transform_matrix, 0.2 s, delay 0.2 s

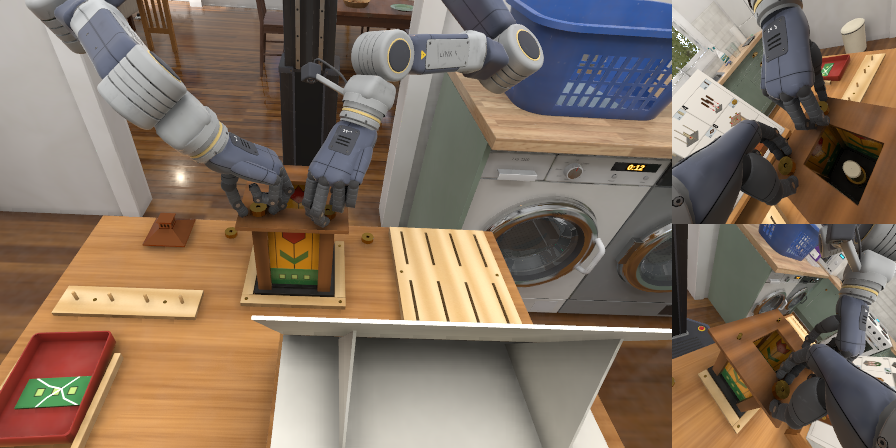R 502 -54 187, 0 0 -100, -37 93 0, 30, tips 15 24 124, 24 69 125, 6 69 125, -10 41 64, -22 40 57. L 502 57 188, 0 0 -100, -88 48 0, 30, tips 15 -24 124, 24 -69 125, 6 -70 125, -10 -40 65, -22 -40 59. Base. Camera 973 46 577, -74 4 -67, 0 100 6
right matrix: -0.928 -0.372 0.003 0.502 -0.372 0.928 0.001 -0.054 -0.003 0.000 -1.000 0.187; gripper: 0.030; thumb: 0.015 0.024 0.124; index: 0.024 0.069 0.125; middle: 0.006 0.069 0.125; ring: -0.010 0.041 0.064; little: -0.022 0.040 0.057
left matrix: -0.476 -0.880 -0.005 0.502 -0.880 0.476 -0.002 0.057 0.004 0.003 -1.000 0.188; gripper: 0.030; thumb: 0.015 -0.024 0.124; index: 0.024 -0.069 0.125; middle: 0.006 -0.070 0.125; ring: -0.010 -0.040 0.065; little: -0.022 -0.040 0.059
base: 0.000 0.000 0.000

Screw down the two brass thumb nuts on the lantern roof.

right matrix: -0.359 -0.933 0.004 0.503 -0.933 0.359 -0.002 -0.053 0.000 -0.004 -1.000 0.187; gripper: 0.023; thumb: 0.015 0.026 0.125; index: 0.023 0.066 0.125; middle: 0.006 0.066 0.125; ring: -0.010 0.040 0.066; little: -0.021 0.039 0.060
left matrix: 0.325 -0.946 -0.003 0.502 -0.946 -0.325 0.003 0.057 -0.004 0.002 -1.000 0.187; gripper: 0.022; thumb: 0.015 -0.027 0.125; index: 0.024 -0.065 0.125; middle: 0.006 -0.065 0.125; ring: -0.010 -0.040 0.066; little: -0.021 -0.039 0.060
